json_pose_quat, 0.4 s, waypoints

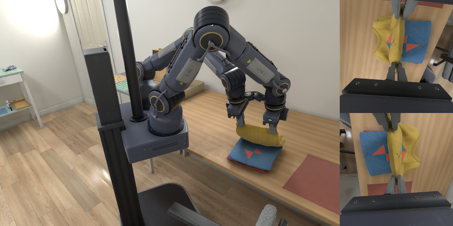R 428 -383 940, 23 16 -96, 80 53 28, 7. L 358 -278 939, 28 8 -96, -80 -54 -28, 6. Base. Camera -177 -976 1423, 27 86 -44, 94 -34 -8
{"right": {"position": [0.428, -0.383, 0.940], "rotation": [0.065, 0.469, 0.872, 0.124], "gripper": 0.007}, "left": {"position": [0.358, -0.278, 0.939], "rotation": [0.103, -0.870, 0.471, -0.105], "gripper": 0.006}, "base": [0.000, 0.000, 0.000]}

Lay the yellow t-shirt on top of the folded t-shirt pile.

{"right": {"position": [0.387, -0.410, 0.886], "rotation": [0.098, 0.461, 0.863, 0.182]}, "left": {"position": [0.317, -0.304, 0.885], "rotation": [0.161, -0.858, 0.469, -0.135]}}
